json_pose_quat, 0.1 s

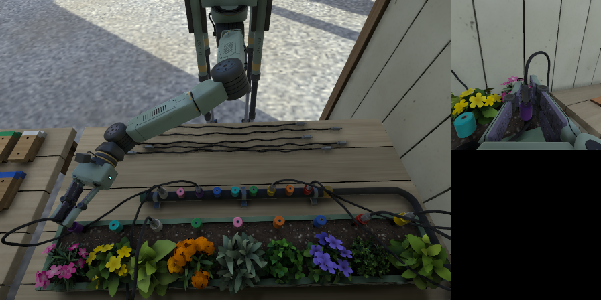R 950 -402 187, 95 -30 1, -30 -95 0, 14. Base. Camera 1123 -18 716, -56 -1 -83, 1 100 -2
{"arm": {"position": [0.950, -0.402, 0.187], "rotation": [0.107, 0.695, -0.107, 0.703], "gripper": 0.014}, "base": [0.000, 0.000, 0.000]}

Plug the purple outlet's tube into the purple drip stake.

{"arm": {"position": [0.951, -0.403, 0.171], "rotation": [0.107, 0.698, -0.108, 0.699], "gripper": 0.000}}
